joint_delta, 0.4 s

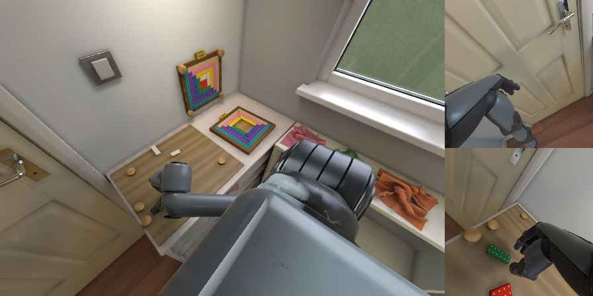R joints -9 26 -38 131 -8 -81 39, 421 -127 67, -2 -2 -100, 100 6 -2, 29, tips 16 24 124, 26 70 125, 6 70 124, -13 40 66. L joints 1 45 24 119 49 -90 5, 495 471 236, 0 0 -100, -100 0 0, 96, tips 17 13 122, 29 -106 123, 6 -107 125, -18 -107 121. Torso joints 690. Base. Head -50 51. Camera 99 -59 640, 40 -49 -78, -77 -64 0

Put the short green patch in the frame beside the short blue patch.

R512499467475505543478499t500500500i500500500m500500501r500500500 B500500500 E501500
